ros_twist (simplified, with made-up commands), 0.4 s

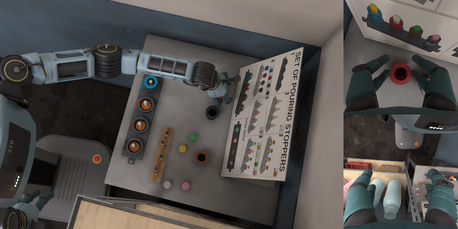R 234 -134 347, 0 0 -100, 0 100 0, 112, tips 19 -66 131, 19 66 131, -19 66 131, -19 -66 131. L 690 384 47, 41 10 -91, 22 -97 -1, 45, tips 19 30 131, 19 -30 131, -19 -31 131, -19 31 131. Base. Camera 573 -37 1295, -5 24 -97, 99 16 -1

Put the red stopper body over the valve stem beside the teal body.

right_twist: {linear: {x: 0.000, y: 0.000, z: 0.000}, angular: {x: 0.00, y: 0.00, z: 0.00}}
right_gripper: {position: 0.112}
right_thumb: {thumb_x: 0.000, thumb_y: 0.000, thumb_z: 0.000}
right_index: {index_x: 0.000, index_y: 0.000, index_z: 0.000}
right_middle: {middle_x: 0.000, middle_y: 0.000, middle_z: 0.000}
right_ring: {ring_x: 0.000, ring_y: 0.000, ring_z: 0.000}
left_twist: {linear: {x: -0.143, y: -0.048, z: 0.115}, angular: {x: -0.01, y: -0.01, z: -0.09}}
left_gripper: {position: 0.042}
left_thumb: {thumb_x: 0.000, thumb_y: 0.008, thumb_z: 0.001}
left_index: {index_x: 0.000, index_y: -0.015, index_z: 0.002}
left_middle: {middle_x: 0.000, middle_y: -0.015, middle_z: 0.003}
left_ring: {ring_x: 0.000, ring_y: 0.016, ring_z: 0.003}
cmd_vel: {linear: {x: 0.000, y: 0.000}, angular: {z: 0.000}}
